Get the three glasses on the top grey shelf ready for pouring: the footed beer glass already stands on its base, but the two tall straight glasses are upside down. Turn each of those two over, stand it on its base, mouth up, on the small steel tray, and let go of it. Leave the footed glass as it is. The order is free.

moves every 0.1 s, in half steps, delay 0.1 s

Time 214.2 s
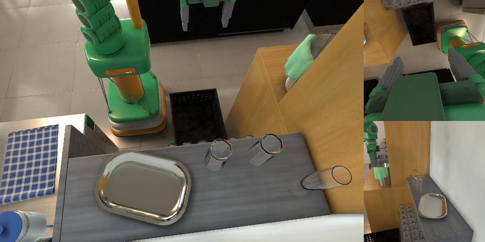C566 R517602364500600500401500488094e463534404

hold
R503508492495496495500
R507520479490492485500
R509534464483488478500
R512546454474484471500
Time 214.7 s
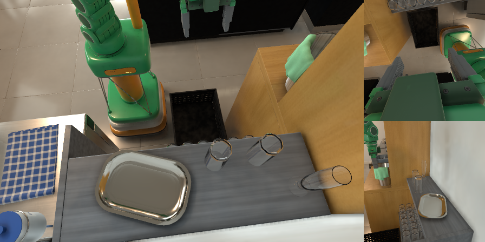C566 R518606360509599493402508483094e458534405

R515550445467484468500
R514548443465484467500
R515546445463486469500
R515548447462488471500
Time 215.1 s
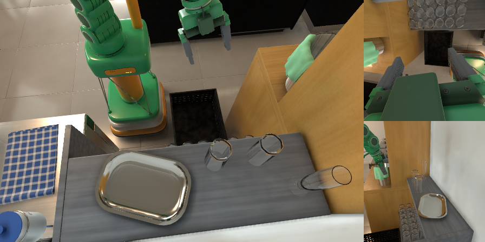C566 R522617348533590473408523468094e448538407

R513546448462492473500
R511544446460494475500
R509546448458496478500
R509546448457502480500
